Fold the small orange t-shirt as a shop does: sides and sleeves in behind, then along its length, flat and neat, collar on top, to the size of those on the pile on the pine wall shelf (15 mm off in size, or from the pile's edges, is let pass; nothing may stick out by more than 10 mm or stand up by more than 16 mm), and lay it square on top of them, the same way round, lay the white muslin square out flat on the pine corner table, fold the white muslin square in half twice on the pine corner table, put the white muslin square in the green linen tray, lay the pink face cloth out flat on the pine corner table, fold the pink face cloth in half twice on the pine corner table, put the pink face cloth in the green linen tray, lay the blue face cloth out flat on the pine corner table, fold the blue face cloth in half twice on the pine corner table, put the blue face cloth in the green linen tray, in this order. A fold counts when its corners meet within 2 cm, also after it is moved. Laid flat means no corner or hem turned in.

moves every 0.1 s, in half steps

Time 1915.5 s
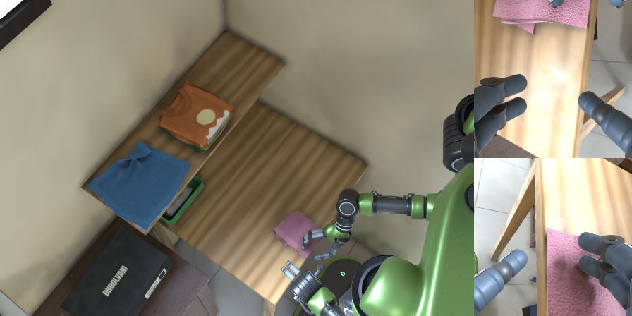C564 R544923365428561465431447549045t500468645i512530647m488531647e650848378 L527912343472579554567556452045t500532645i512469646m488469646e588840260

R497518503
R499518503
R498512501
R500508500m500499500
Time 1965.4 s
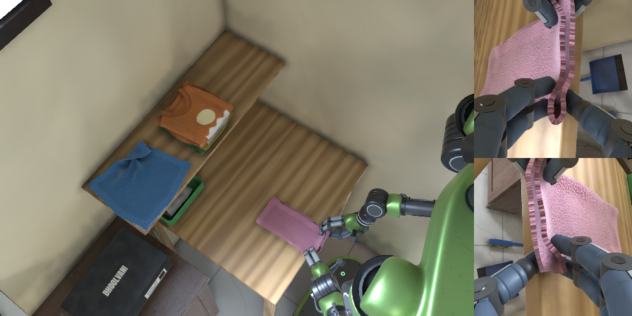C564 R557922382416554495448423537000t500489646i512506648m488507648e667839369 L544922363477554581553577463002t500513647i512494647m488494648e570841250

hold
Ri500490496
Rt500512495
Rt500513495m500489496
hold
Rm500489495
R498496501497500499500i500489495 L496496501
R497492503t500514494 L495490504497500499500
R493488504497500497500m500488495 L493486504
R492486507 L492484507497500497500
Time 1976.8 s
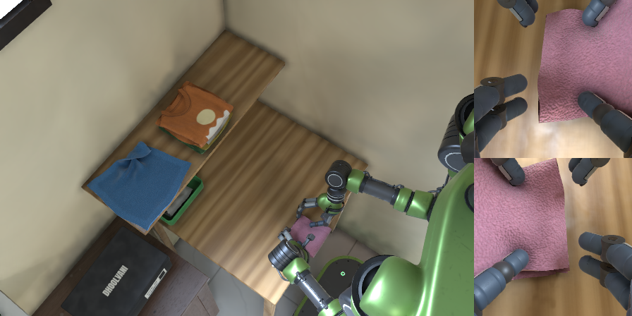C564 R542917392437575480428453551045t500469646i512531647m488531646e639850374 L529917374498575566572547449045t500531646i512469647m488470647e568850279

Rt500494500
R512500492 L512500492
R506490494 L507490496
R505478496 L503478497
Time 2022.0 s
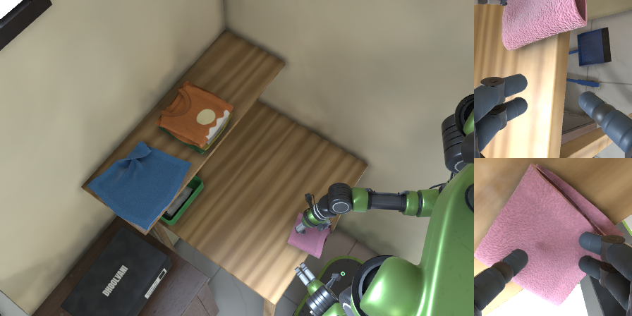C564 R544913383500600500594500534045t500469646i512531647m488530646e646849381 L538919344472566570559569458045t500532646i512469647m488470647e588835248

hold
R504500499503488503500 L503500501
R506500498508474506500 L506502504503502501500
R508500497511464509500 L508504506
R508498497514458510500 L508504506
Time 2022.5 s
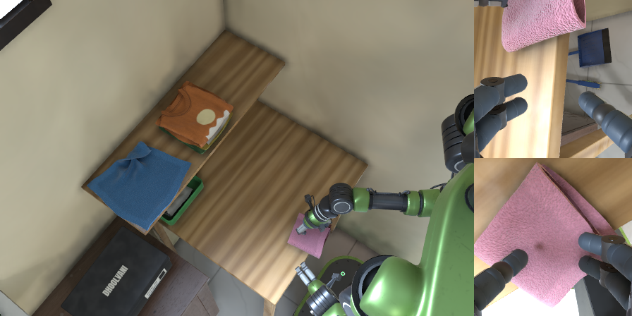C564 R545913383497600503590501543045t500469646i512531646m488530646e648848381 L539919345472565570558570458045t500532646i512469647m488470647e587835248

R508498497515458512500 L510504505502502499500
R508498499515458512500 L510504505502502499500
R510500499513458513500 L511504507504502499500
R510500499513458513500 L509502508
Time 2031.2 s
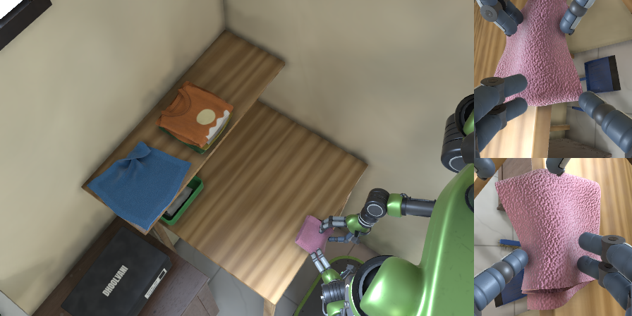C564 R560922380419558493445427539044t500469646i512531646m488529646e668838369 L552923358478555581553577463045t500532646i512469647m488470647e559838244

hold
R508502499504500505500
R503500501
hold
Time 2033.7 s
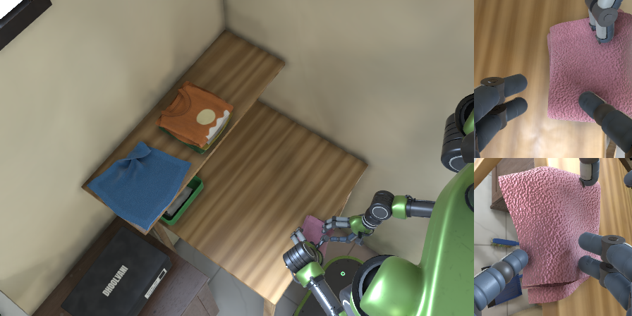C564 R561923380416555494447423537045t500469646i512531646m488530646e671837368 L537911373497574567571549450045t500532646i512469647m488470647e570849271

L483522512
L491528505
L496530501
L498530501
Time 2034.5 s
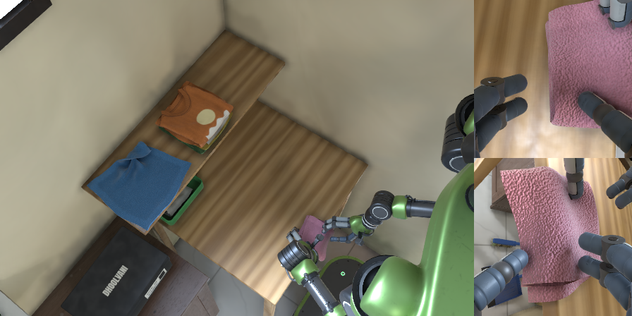C564 R561923380416555494448423537045t500469646i512531646m488530646e671837368 L535918374498575566572547449044t500531645i512469647m488470647e568850275

hold
R506494500497498497500 L498502501
R514488497494498496500
R518482496491496492500
R516478497489496491500
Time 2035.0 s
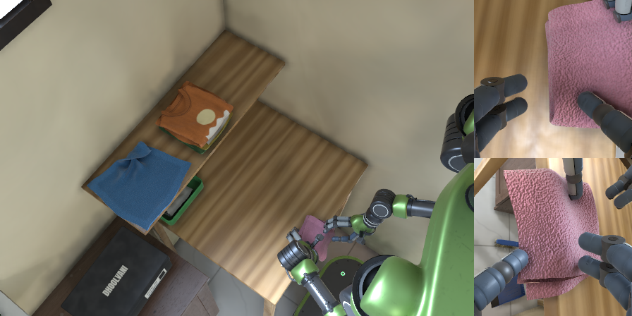C564 R563921380418556492446425539045t500469646i512531646m488530646e671836365 L535918374498575566572547449044t500531645i512469647m488470647e568850275

R510472499489496491500 Lt500502501
R505466502490498489500
R501462504490498489500
R496460506489500487500
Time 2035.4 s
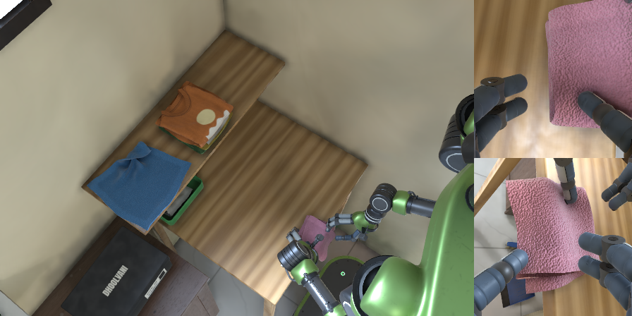C564 R565918380420559488442430541045t500469646i512531646m488530646e669836360 L535918374498575566572547449044t500531646i512469647m488470647e568850275

R491460510489500487500 Lt500502500
R485464511491500486500
R477472518491500486500
R466480524493500485500
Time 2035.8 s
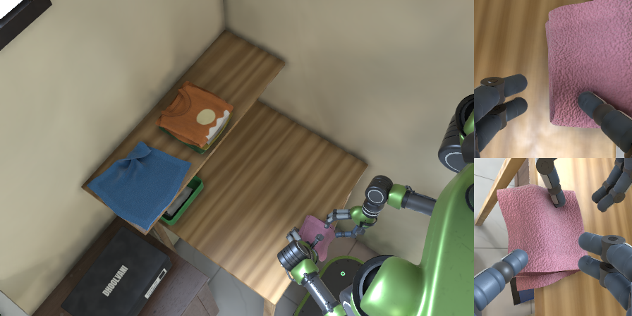C564 R563911382426565484436438545045t500469646i512531646m488530646e665838360 L535918374498575566572547449045t500531645i512469647m488470647e568850275

R458490531493502485500
R450494534493502485500
R449498536493502485500 Lt500502500
R447500537493502485500
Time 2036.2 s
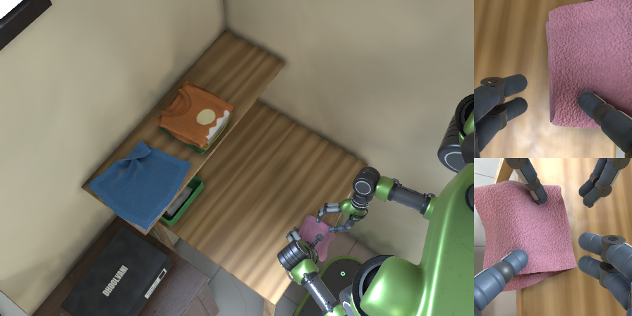C564 R556910387431570482432445548045t500469646i512531646m488530646e656843364 L535918374498575566572547449045t500531645i512469647m488470647e568850275

R451502536493502485500
R456506532494500487500 Lt500502501
R464512525495500491500
R474518517497500492500
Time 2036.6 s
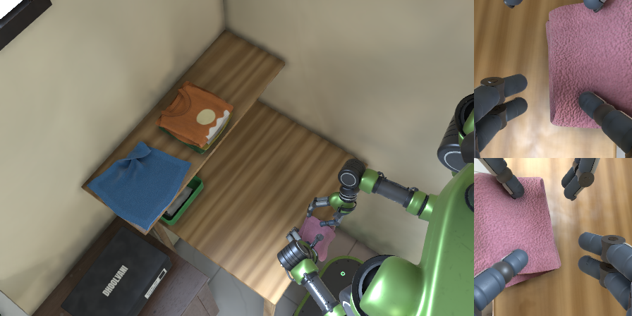C564 R549911392436574480429451550045t500469646i512531646m488530646e646848369 L535918374498575566572547449045t500532645i512469647m488470647e568850275

R484524510
R493526504
R498530501
R498530501
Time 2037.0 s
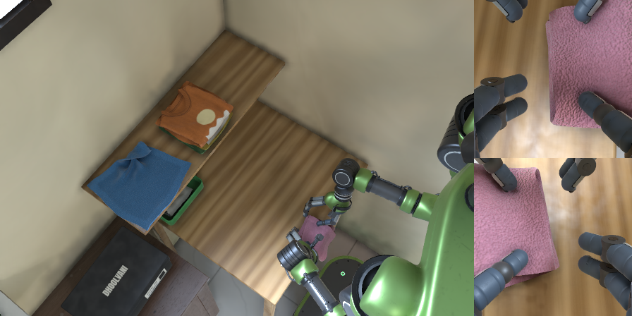C564 R547915393437575480428453551045t500469646i512531646m488530646e643849371 L535918374498575566572547449045t500532646i512469647m488470647e568850275

R498522501
Rt500499500
Rt500499500
hold
Rt500498500
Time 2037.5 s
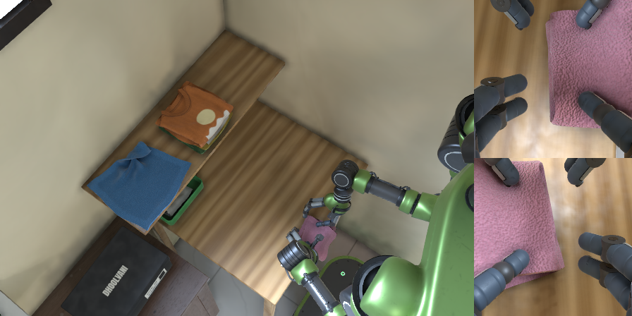C564 R547918393437575480428453551043t500470645i512531646m488530646e642849371 L535918374498575566572547449045t500531646i512469647m488470647e568850275

hold
Rt500497501 L498502501t500503500
R492502503 L491502505
R487502506t500497501 L484502508
R482502508t500497501 L477502512
R480504509 L473502513
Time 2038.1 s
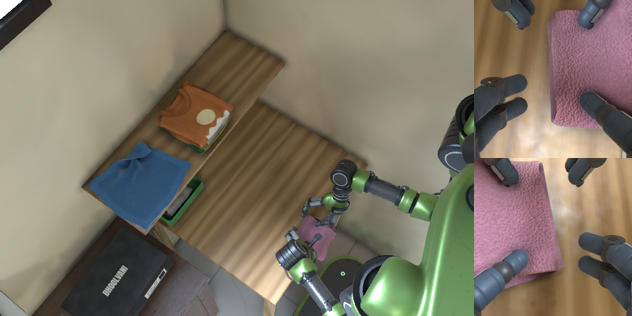C564 R546917394437575480428453551044t500469645i512531646m488530646e641850372 L534917375498575566572547449046t500533645i512469647m488470647e568850277

R479504507t500497501 L471504514t500501501
R479504507 L471504514t500500501
R480502509 L471504514
R480502509 L473502513
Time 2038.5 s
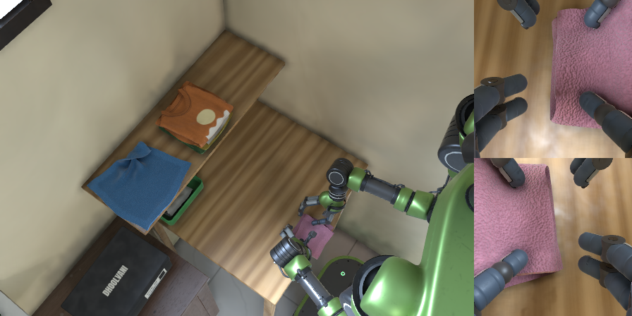C564 R543917395437575479428453551045t500468646i512531646m488530646e638850374 L529918377498575566572547449046t500532646i512469647m488470647e566851280

L480502509
R489502504 L487500506t500501500
R494490502 L494488502t500501500
R498474501 L498474501t500500499
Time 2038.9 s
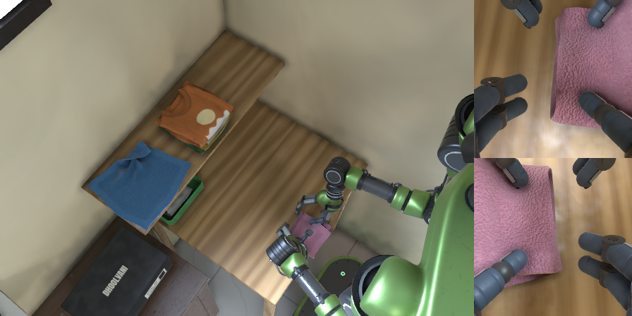C564 R541917396437575479427454551045t500468646i512531646m488530646e637851375 L527917378498575566572547449046t500532646i512469647m488470647e565851282

R500462500 L498462501t500499500
R499456498 L500458500t500499500
R501466497t500501499 L502466499
hold
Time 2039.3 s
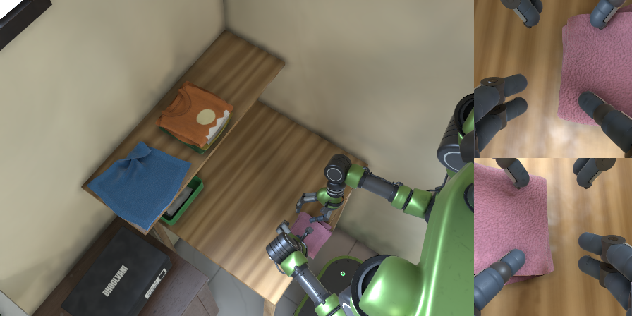C564 R540911396437575480428453551047t500466646i512531646m488530646e637851374 L527912379498575566572547449045t500532646i512469647m488470647e566851282

Rt500502499
Rt500501500
hold
hold
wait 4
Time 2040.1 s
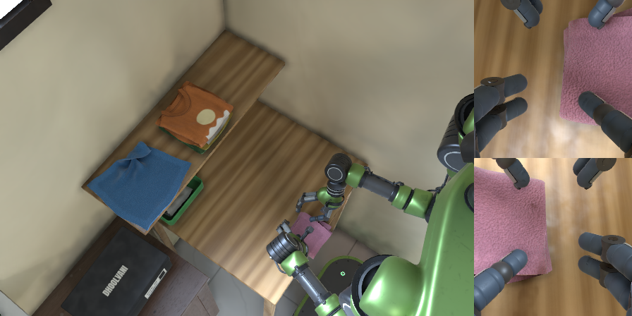C564 R540910396437575480428453551045t500468645i512531646m488530646e638850374 L527910379498575566572547449045t500532646i512469647m488470647e566851281

R521494487502500506500t500495500i500505500m500506500 L520496483503500503500t500505500i500496500m500495500
R539490472505500509500 L540492468507500508500
R556488460508500512500 L556488453508500512500i500496500
R561486456509500514500 L564486446509500514500
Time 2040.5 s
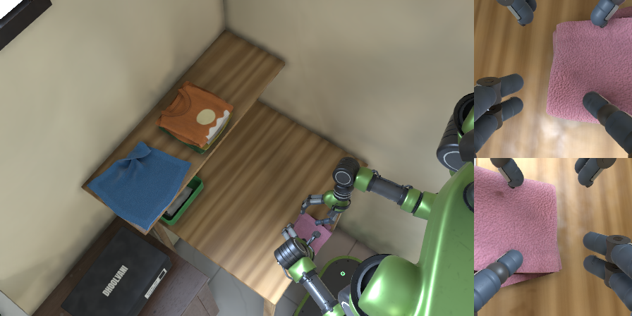C564 R546909392434573482430449550054t500464645i512535646m488535646e644849371 L532909374495573568570552450053t500536646i512465647m488465647e569850275

R561488456509500514500 L563488449511500513500
R558492459509500514500 L560492452511500513500
R551498464508500512500 L551498457508500512500
R544502468508500512500 L547502463508500510500
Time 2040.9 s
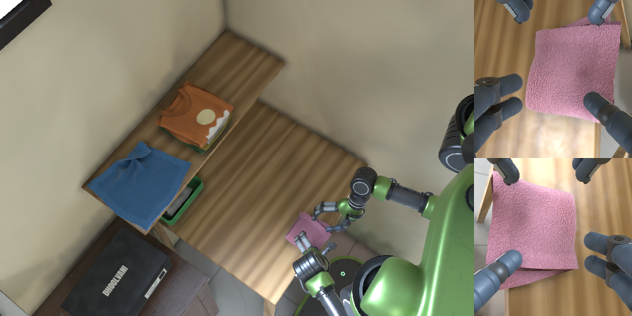C564 R555908386429569485434442547055t500463645i512535646m488536646e657843365 L541908367490569572566559453054t500536646i512465647m488465647e574845261

R541508471508500510500 L540506469508500510500
R538512474508500510500 L537510473508500510500
R534516476508500510500 L534516476508502510500
R531520479508500510500 L530520477507500508500
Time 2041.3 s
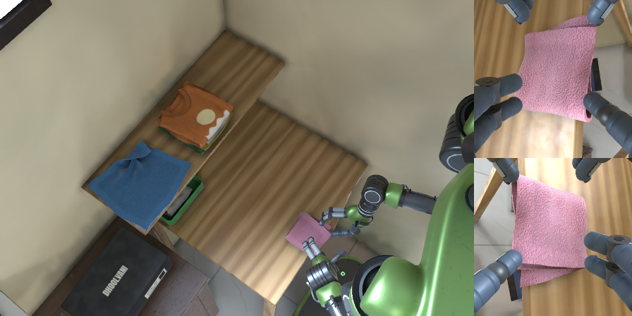C564 R560910382425565488437436544055t500463645i512535646m488536646e666839364 L547910363486565574563564456054t500536646i512465647m488465647e573841252

R525524481508500510500 L525526481508500510500
R521530487508500510500 L520530485508500510500
R516534490508500512500 L517534488508500512500
R514538491508500512500 L514536491508500512500
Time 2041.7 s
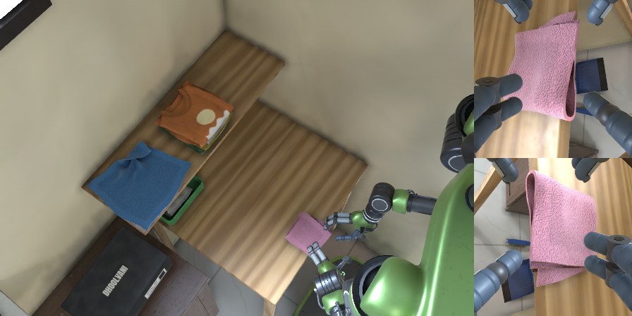C564 R563914379421561491441431541055t500463645i512535646m488536646e671836365 L550915360482561577559569458054t500536646i512465647m488465647e569839246

R509528495 L508528493
hold
hold
R502502499
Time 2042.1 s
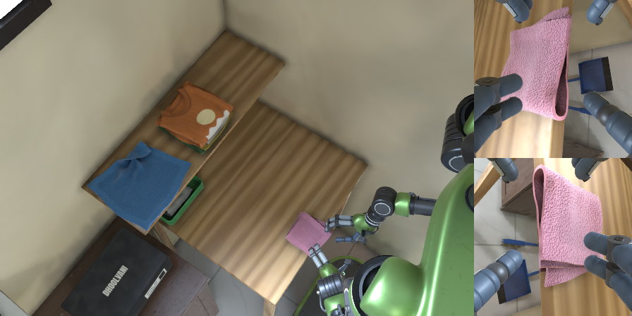C564 R564917379420559492443428540055t500463645i512535646m488536646e673835366 L551917360481559578557572460054t500536646i512465647m488465647e565838245

hold
hold
R501494508499502496500 L492494496497500497500
R504486518495502491500 L485488493494498494500
R505480526494502487500 L479482488490498491500
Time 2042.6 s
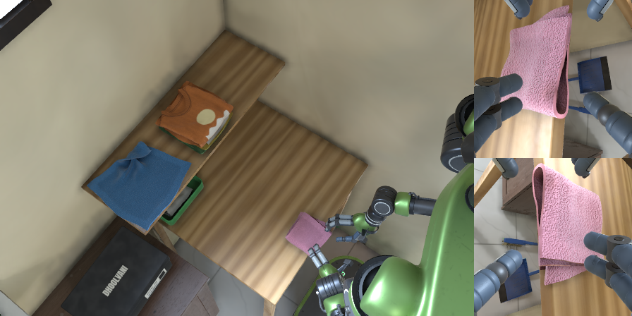C564 R564916380421560492442429541055t500463645i512535646m488536646e672835365 L550917359481560577558571459054t500536646i512465647m488465647e568838245

R506480530493502485500 L477478487487498487500
R502480531492502484500 L473478488487498487500
R497482535492504482500 L468480492485496486500
R488486538491504480500 L461486498485496486500
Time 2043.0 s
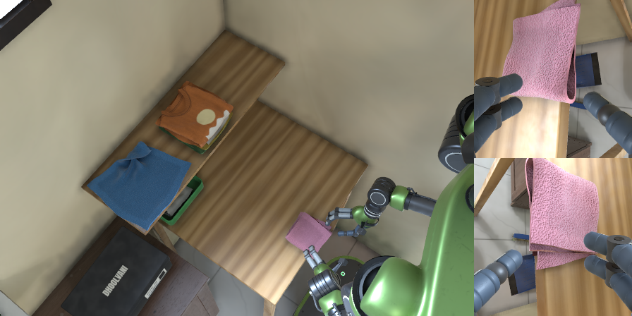C564 R565913384426566490437436544055t500463645i512535646m488536646e666837358 L546914357484567573563564455054t500536646i512465647m488465647e576839249

R479492543493504479500 L456490507482496485500
R469498546492504477500 L449496513482496485500
R462502549492504475500 L444498517480496484500
R459506546492504475500 L445502519480496486500
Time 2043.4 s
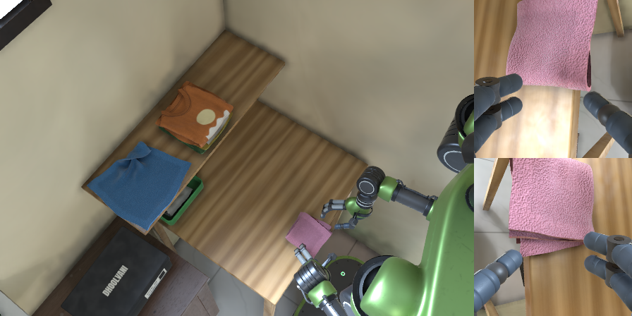C564 R562913391434574489431446548055t500463645i512535646m488536646e656842360 L539913358489574566569554451054t500536646i512465647m488465647e579843260

R462508543492504477500 L449506517482496485500
R467516532494504481500 L457512517485496488500
R474520524495504485500 L467518513486496490500
R481526513496502489500 L479522512
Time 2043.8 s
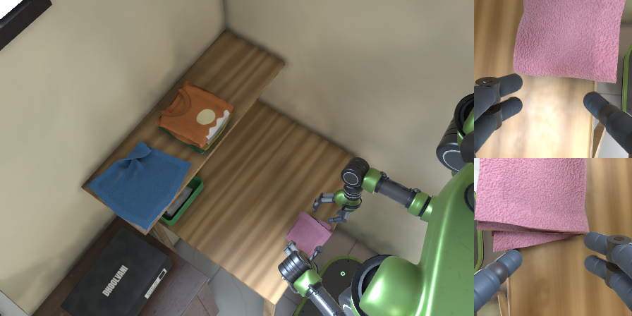C564 R556915396442580487427455552055t500463645i512535646m488536646e646847367 L532914360493580560573545448054t500536646i512465647m488465647e575848270

R487526506 L486524509492498496500
R491522499500500494500 L493520511
R492516496 L499516511497500499500
R493510492 L504510511
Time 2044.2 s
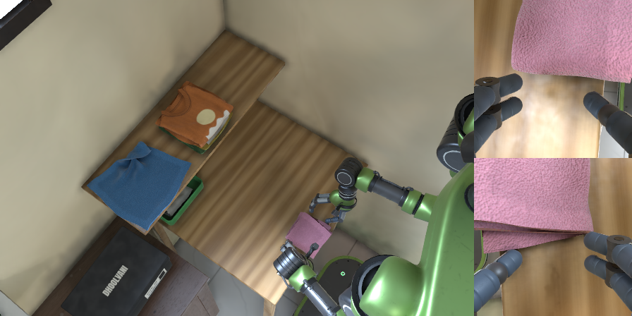C564 R554919397445583487425459553055t500463645i512535646m488536646e643849370 L530918362494582556574541447054t500536646i512465647m488465647e572849274

R495506491 L505506509
R497502491 L504502507
R498502494
hold
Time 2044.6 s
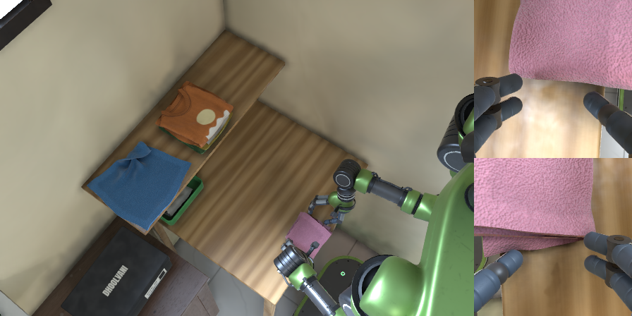C564 R553920396446583487425459552054t500464645i512535646m488536646e643849370 L531919364494583556574541447054t500536646i512465647m488465647e571849274

hold
hold
R498500494
R497500492
R496500489t500498500
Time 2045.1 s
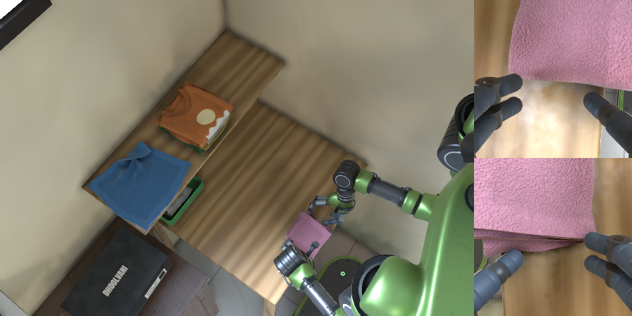C564 R553920396446583487425460552054t500464645i512535646m488536646e643849371 L531919364494583556574541447054t500536646i512465647m488465647e571849274

R495500487
R497500486
R497500486
R497500486t500498501
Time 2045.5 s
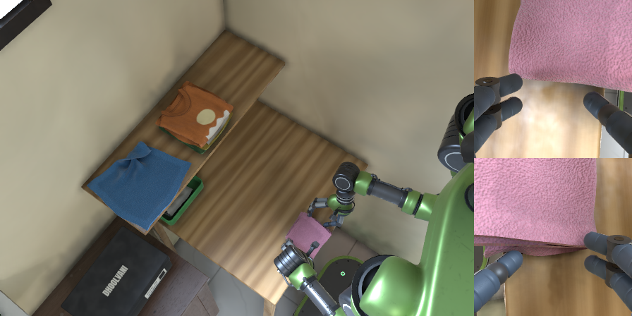C564 R552920394446583487425459552055t500464645i512535646m488536646e644849371 L531919364494583556574541447054t500536646i512465647m488465647e571849274

R495500487
R495500487
R495502487
R495502487t500497500
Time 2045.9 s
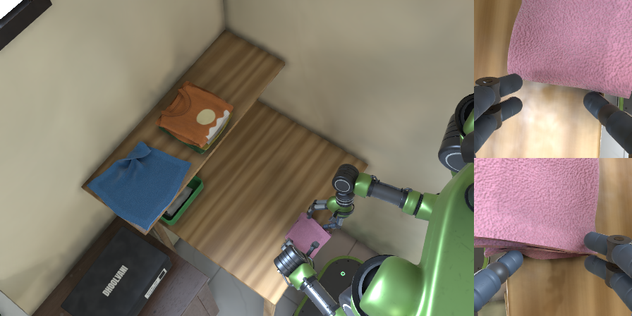C564 R552920392446583487425460552054t500464646i512535646m488536646e645849372 L531919364494583556574541447054t500536646i512465647m488465647e571849274

R495502487
hold
R500502494
R505500502
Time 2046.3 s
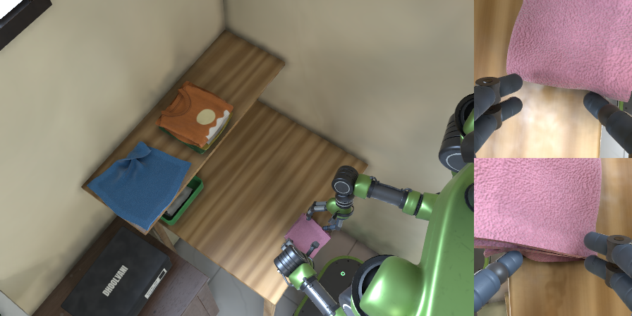C564 R551920391446583487425460552055t500464645i512535646m488536646e645849372 L531919364494583556574541447054t500536646i512465647m488465647e571849274

R509500508
R513500514
R516500516
R517500518
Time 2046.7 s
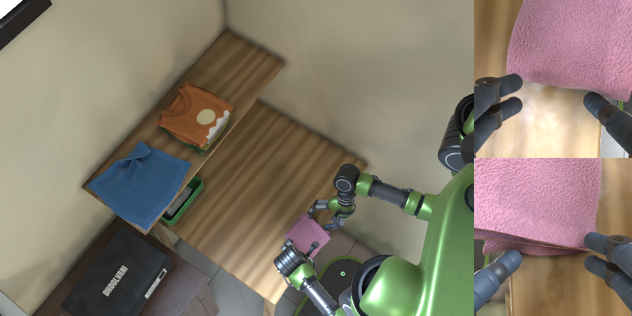C564 R553919392446583487425460553056t500463645i512535646m488536646e645848371 L531919364494583556574541447054t500536646i512465647m488465647e571849274

R517498518501500502500
R520488510501500504500
R524476502501500508500
R528468497502498512500t500501500
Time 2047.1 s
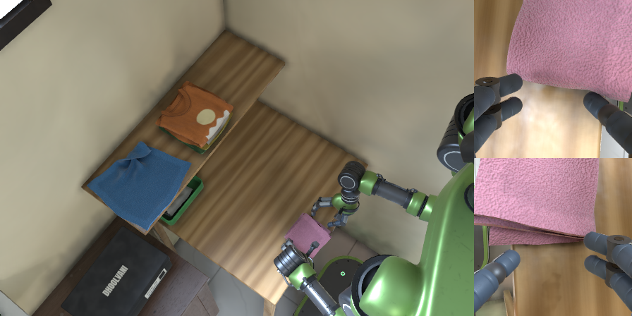C564 R556917394444582487426458552057t500461646i512535646m488536646e647848368 L531919364494583556574541447054t500536646i512465647m488465647e571849274

R528464495503498514500
R521474495t500502500
hold
R506494498
